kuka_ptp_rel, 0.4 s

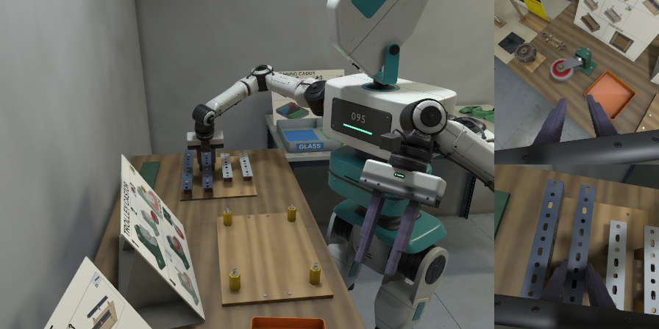R joints 55 95 -70 106 -108 91 134, 287 -595 44, -19 -33 -93, -87 49 0, 35. L joints 78 63 -46 113 -110 107 53, 504 364 270, 48 13 -87, 26 -97 0, 43. Torso joints 376. Base. Camera 1032 738 728, -52 -75 -41, -82 58 -2

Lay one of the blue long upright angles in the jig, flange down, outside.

R: PTP_REL {A1 2.43, A2 1.31, A3 4.14, A4 2.56, A5 1.72, A6 5.75, A7 -2.50}
R: GRIP(0.3)
L: PTP_REL {A1 -0.07, A2 0.10, A3 0.02, A4 -0.01, A5 0.03, A6 -0.10, A7 -0.06}
